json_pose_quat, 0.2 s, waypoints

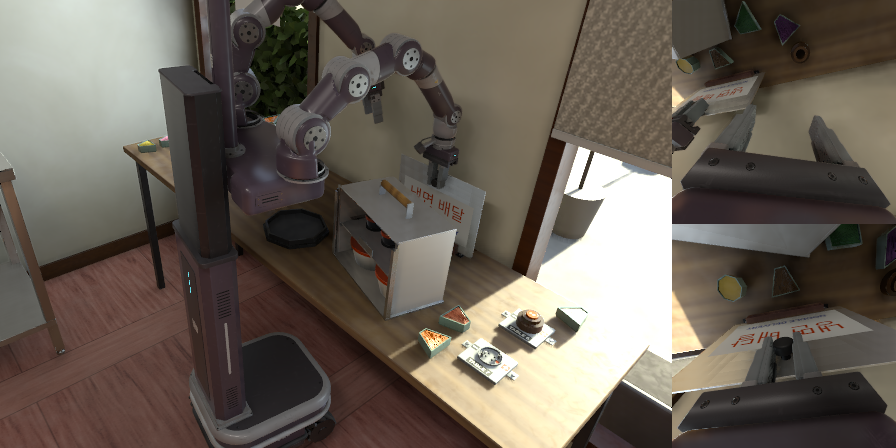R 537 -180 219, 1 1 -100, -17 99 1, 26. L 469 78 362, 24 -6 -97, 26 97 0, 75. Base. Camera -512 -1207 946, 47 70 -53, 85 -53 5
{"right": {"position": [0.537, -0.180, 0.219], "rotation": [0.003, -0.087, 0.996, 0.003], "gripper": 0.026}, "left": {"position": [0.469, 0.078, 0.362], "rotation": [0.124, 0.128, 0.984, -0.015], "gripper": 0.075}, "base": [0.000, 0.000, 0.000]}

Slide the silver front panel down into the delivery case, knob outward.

{"right": {"position": [0.536, -0.180, 0.213], "rotation": [0.001, -0.087, 0.996, 0.000], "gripper": 0.016}, "left": {"position": [0.470, 0.077, 0.362]}}
